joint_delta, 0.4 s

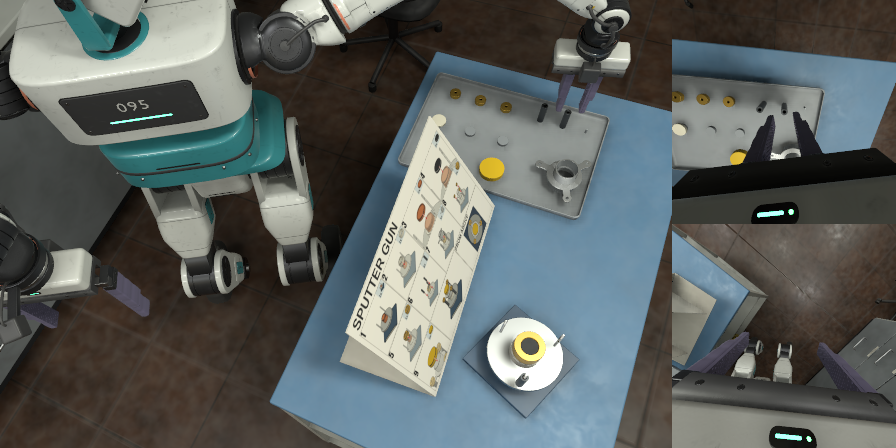R joints 117 24 -93 92 -65 97 -111, 433 -79 358, 0 0 -100, 0 -100 0, 128. L joints 38 113 -110 59 -24 53 81, 6 781 91, 1 0 -100, 28 96 0, 34. Torso joints 337. Base. Camera 726 337 1127, -44 -6 -89, 9 99 -12

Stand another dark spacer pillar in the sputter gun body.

R500499500500500500500500 L507485478486513494503500 B500500500
